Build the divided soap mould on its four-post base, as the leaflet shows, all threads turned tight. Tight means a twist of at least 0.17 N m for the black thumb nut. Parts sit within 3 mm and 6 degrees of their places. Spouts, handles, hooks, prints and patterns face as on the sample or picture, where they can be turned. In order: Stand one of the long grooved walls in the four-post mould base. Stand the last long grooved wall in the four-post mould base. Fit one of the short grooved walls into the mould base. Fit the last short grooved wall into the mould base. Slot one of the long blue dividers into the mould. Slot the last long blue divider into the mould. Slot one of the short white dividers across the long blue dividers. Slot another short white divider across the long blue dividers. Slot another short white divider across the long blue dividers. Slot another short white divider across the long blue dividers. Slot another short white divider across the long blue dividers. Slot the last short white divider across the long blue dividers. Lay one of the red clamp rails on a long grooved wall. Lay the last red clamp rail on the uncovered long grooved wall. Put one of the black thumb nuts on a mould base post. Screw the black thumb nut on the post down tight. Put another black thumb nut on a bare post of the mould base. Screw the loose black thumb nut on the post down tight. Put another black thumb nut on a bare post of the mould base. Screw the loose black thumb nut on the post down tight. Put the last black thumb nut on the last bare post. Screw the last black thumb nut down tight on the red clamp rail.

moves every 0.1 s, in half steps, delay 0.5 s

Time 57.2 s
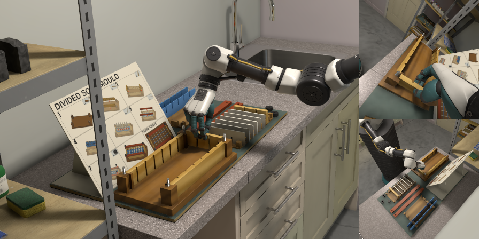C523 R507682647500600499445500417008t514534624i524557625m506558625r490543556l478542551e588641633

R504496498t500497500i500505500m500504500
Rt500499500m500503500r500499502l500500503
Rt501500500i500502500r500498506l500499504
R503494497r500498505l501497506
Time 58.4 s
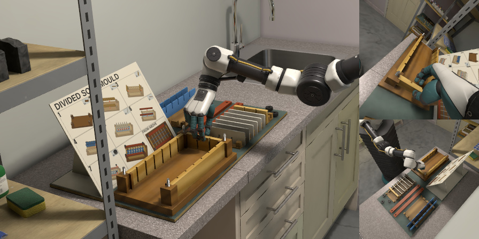C523 R507681647500600499444500417021t515528624i524564626m506564625r490539563l478540557e588641633

R520488524500540500500l500499501
R520490524500540500500
R520492524500540500500
R520494526500540500500
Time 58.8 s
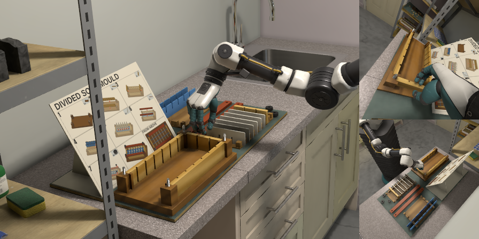C523 R509677650500600500426500432021t515528624i524564626m506564625r490540565l479540558e595645637

R521496528500540500500
R521496528500540500500
R523496527502540499500
R523496527503540501500
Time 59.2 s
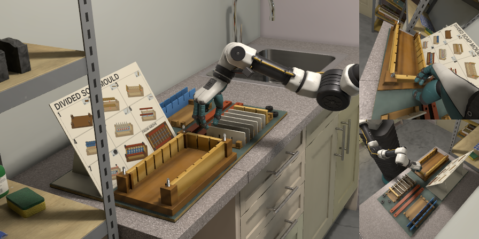C523 R512676655500600500410500456021t515528624i524564626m506564625r490540566l479539560e604649641

R523498527501538502500
R522500530500540500500
R523500531500540500500
R522498530500540500500
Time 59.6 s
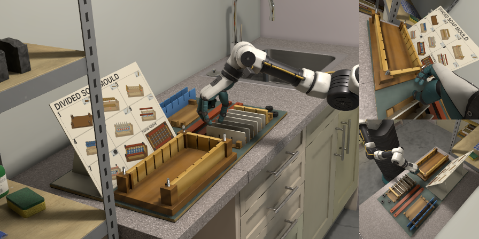C523 R516676661500600499401500483021t515528624i524564626m506564625r490540566l479539560e612651645

R524500529500540500500
R524500529500540500500
R525500531502540499500
R522500530502540499500
